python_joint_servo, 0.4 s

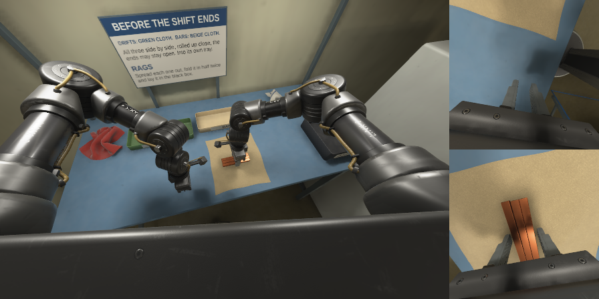R joints 81 8 -113 89 -66 -9 70, 480 -77 15, 1 0 -100, 98 19 1, 53. L joints 88 14 -118 130 -68 -19 123, 340 138 73, 0 0 -100, -98 -19 0, 25. Torso joints 837. Base. Head -3 57. Camera 120 -3 670, 54 -3 -84, -5 -100 0
right.servo_j([1.408, 0.140, -1.974, 1.559, -1.144, -0.165, 1.224])
right.gripper.move(0.053)
left.servo_j([1.541, 0.252, -2.067, 2.261, -1.187, -0.336, 2.143])
left.gripper.move(0.025)
torso.move(0.837)
base.move(0.000, 0.000, 0.000)
head.move(-0.051, 1.001)

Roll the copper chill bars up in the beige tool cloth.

right.servo_j([1.419, 0.145, -1.966, 1.577, -1.155, -0.162, 1.236])
right.gripper.move(0.054)
left.servo_j([1.535, 0.230, -2.064, 2.251, -1.190, -0.336, 2.157])
